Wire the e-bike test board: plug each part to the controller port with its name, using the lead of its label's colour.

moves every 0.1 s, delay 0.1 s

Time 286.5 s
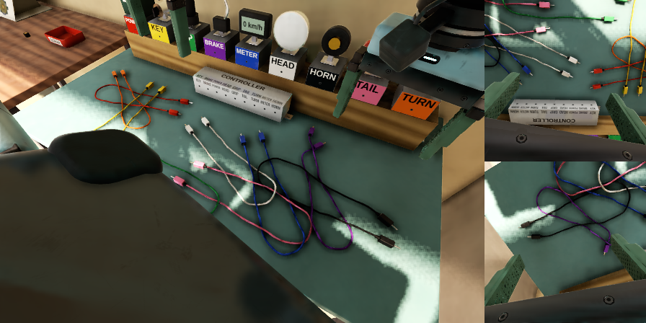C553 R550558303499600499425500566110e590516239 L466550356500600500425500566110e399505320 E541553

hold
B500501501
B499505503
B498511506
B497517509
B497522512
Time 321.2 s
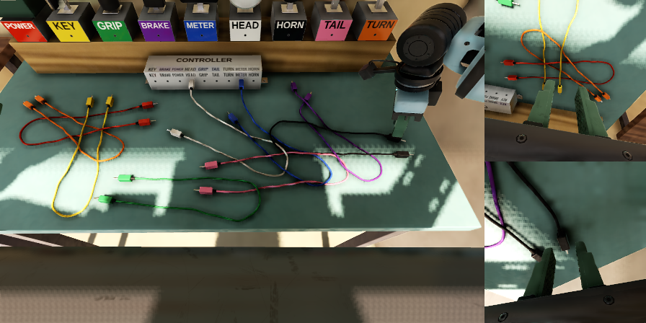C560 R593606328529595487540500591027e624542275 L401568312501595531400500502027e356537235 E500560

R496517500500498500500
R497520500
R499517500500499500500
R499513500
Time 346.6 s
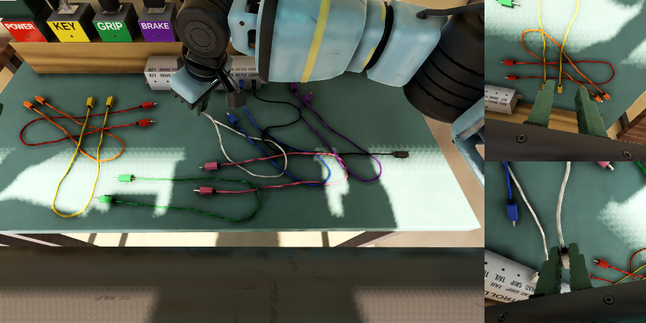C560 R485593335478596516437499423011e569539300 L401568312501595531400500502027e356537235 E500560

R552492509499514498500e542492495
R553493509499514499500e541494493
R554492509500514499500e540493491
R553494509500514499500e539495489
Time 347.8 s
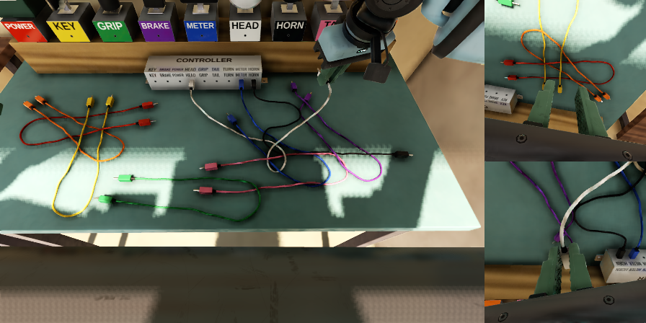C560 R553584346494596527403500476011e616534282 L401568312501595531400500502027e356537235 E500560

R552492509501514500500
R549494508502513500500
R544495508502512500500
R533496506501509500500
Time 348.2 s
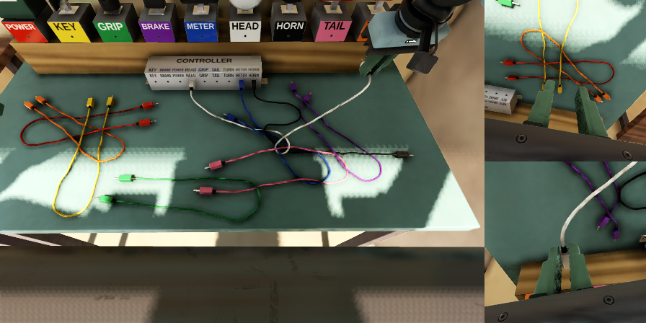C560 R574581349499595530400500495011e624534274 L401568312501595531400500502027e356537235 E500560

R524496504501506500500
R513498502501503500500
hold
hold
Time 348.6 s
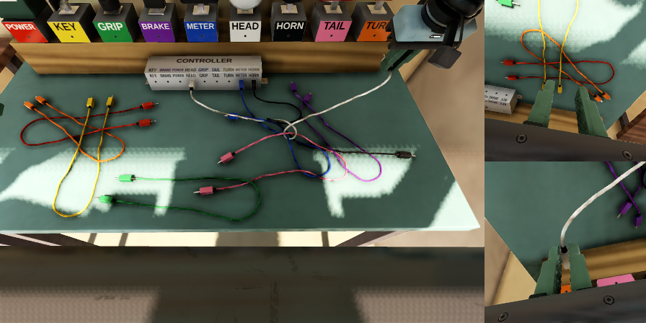C560 R580581350500595531400500501011e627535272 L401568312500595531400500502027e356537235 E500560

hold
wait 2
B500502500
B501505500
B502510500
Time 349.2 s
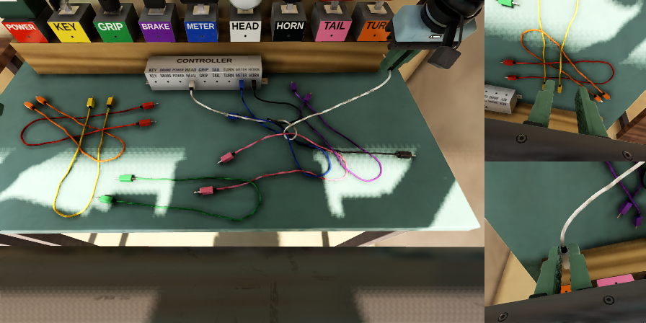C560 R580581350500595531400500501011e626535272 L401568312500595531400500502027e356537235 E500560

B502515500
B503519500
B504522500
B504525500
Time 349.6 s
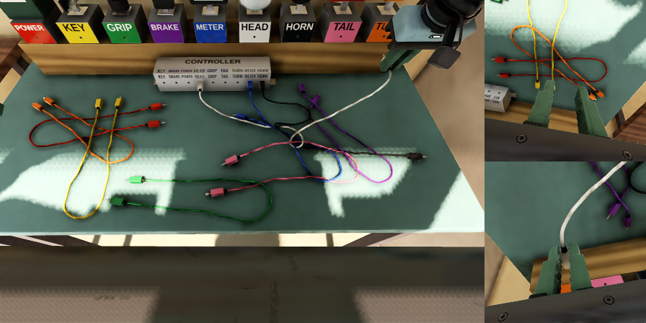C560 R580581350500595531400500501011e626535272 L401568312500595531400500502027e356537235 E500560

B504528500
B505531500
B505534500
B505536500
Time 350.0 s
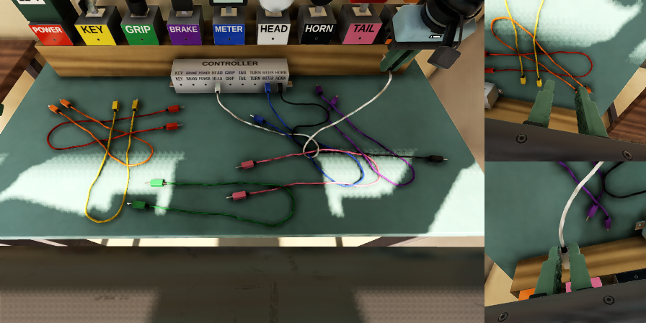C560 R580581350500595531400500501011e626535272 L401568312500595531400500502027e356537235 E500560

B506537500
B506538500
B506538500
B506539500
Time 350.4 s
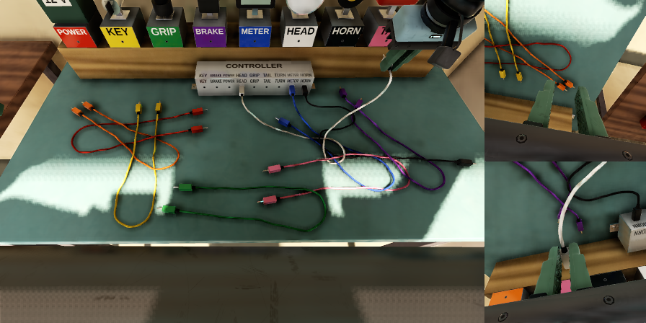C560 R580581350500595531400500501011e626535272 L401568312500595531400500502027e356537235 E500560

B506538500
B506537500
B506536500
B505534500
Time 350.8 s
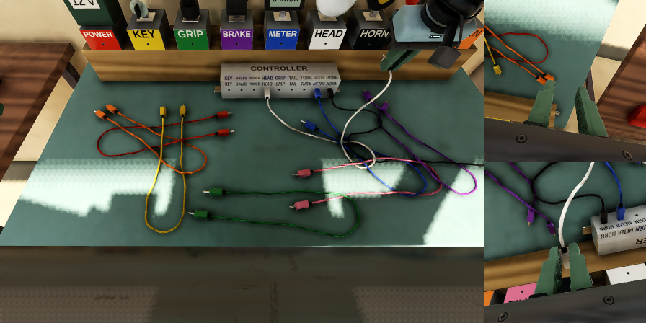C560 R580581350500595531400500501011e629535271 L401568312501595531400500502027e358537235 E500560

B505531500
B505529500
B504527500
B503523500
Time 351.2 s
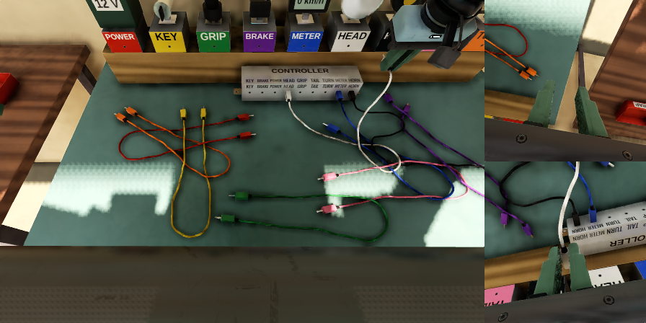C560 R580581350500595531400500501011e627535272 L401568312501595531400500502027e356537235 E500560

B503519500
B502515500
B502511500
B501506500
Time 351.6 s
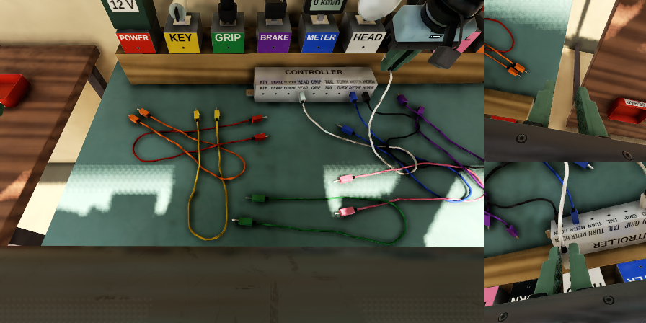C560 R580581350501595531400500501011e627535272 L401568312501595531400500502027e357537235 E500560

hold
hold
hold
hold
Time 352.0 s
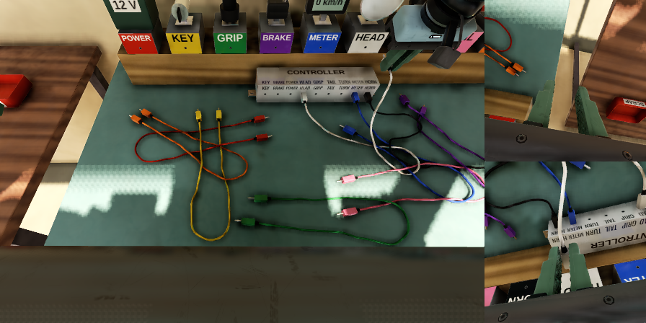C560 R580581350500595531400500501011e626535272 L401568312500595531400500502027e356537235 E500560

hold
hold
hold
R499505507
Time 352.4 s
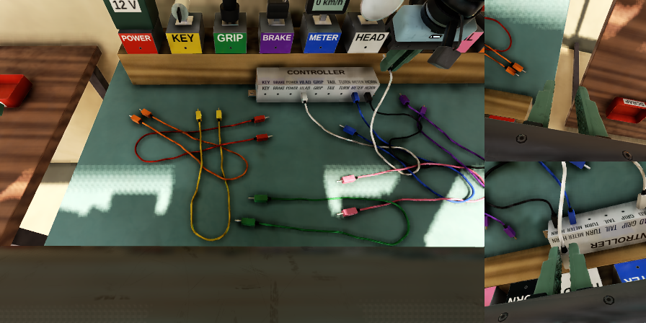C560 R580581350500595531400500501011e626535272 L401568312500595531400500502027e356537235 E500560

R497509516
R496514524
R497515529
R498512526
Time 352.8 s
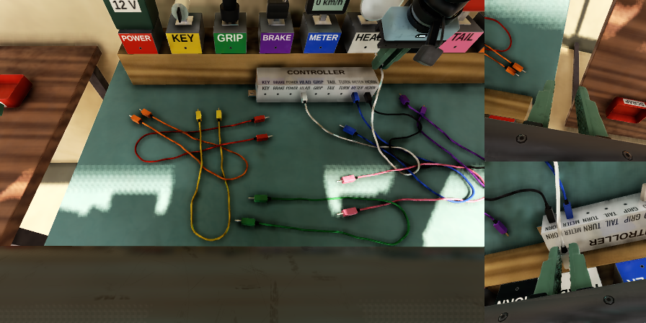C560 R579586359500595530400500501011e621537278 L401568312500595531400500502027e356537235 E500560

R499507519
R500502510
R500500504
hold
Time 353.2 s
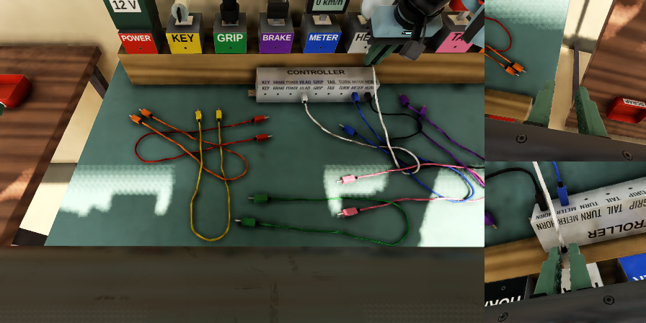C560 R579588365500595531400500501011e617538281 L401568312500595531400500502027e356537235 E500560

hold
R500500500497500500500
R500500500495500500500
R499499501496500500500
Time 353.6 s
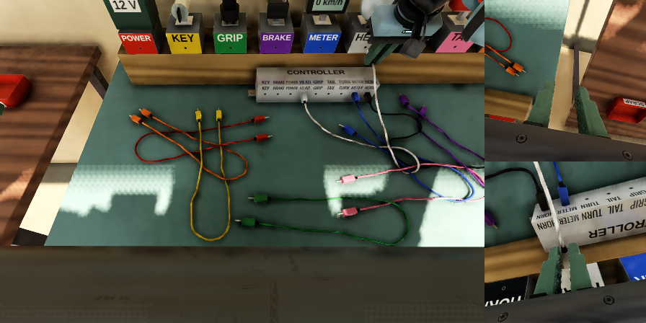C560 R579588365500596527400500501011e616538282 L401568312500595531400500502027e356537235 E500560

R500499502497500500500
hold
hold
hold
